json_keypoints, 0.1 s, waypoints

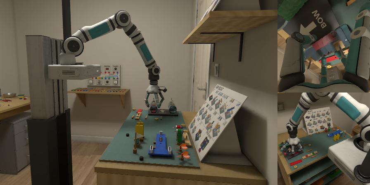R 533 294 934, 0 2 -100, -100 -6 0, 73, tips 0 -44 146, 111 -36 131, 26 35 147, -26 36 147, -113 -37 129. Base. Camera 600 -1149 1245, -12 98 -15, 99 12 1
{"arm": {"points": [533.1, 291.7, 1053.6, 579.6, 296.5, 933.8, 487.3, 290.7, 933.4], "thumb": [0.0, -44.5, 146.3], "index": [110.9, -36.0, 131.0], "middle": [26.0, 35.5, 146.6], "ring": [-25.8, 36.1, 146.9], "little": [-112.8, -36.8, 129.1]}, "base": [0.0, 0.0, 0.000]}

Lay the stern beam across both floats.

{"arm": {"points": [533.1, 291.7, 1093.6, 579.8, 296.5, 973.8, 487.1, 290.7, 973.4], "thumb": [0.0, -44.0, 146.3], "index": [113.5, -36.4, 128.4], "middle": [24.9, 35.8, 146.8], "ring": [-25.3, 35.7, 146.4], "little": [-112.9, -37.0, 129.5]}, "base": [0.2, 0.4, 0.001]}
